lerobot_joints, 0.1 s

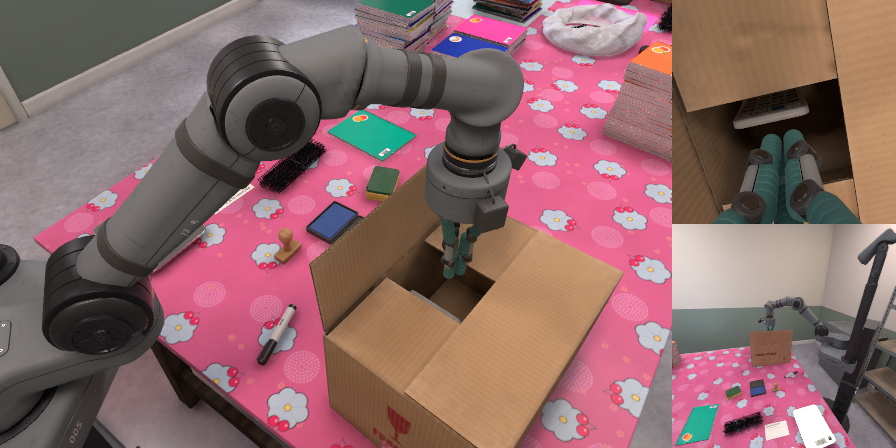R joints -27 1 40 68 -25 83 98, 607 270 260, 3 0 -100, 100 -8 3, 5. Torso joints 803. Base. Camera 515 -229 848, -11 69 -71, 99 12 -3
{"j1.pos": -27.3, "j2.pos": 0.8, "j3.pos": 40.3, "j4.pos": 68.4, "j5.pos": -24.5, "j6.pos": 82.5, "j7.pos": 97.8, "grip.pos": 4, "t1.pos": 803.2, "forward.pos": 0.0, "left.pos": 0.0, "turn_left.pos": 0.0}

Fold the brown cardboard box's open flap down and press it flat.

{"j1.pos": -29.4, "j2.pos": -0.4, "j3.pos": 35.9, "j4.pos": 64.4, "j5.pos": -31.4, "j6.pos": 92.2, "j7.pos": 97.8, "grip.pos": 6, "t1.pos": 803.2, "forward.pos": -0.1, "left.pos": 0.1, "turn_left.pos": 0.0}
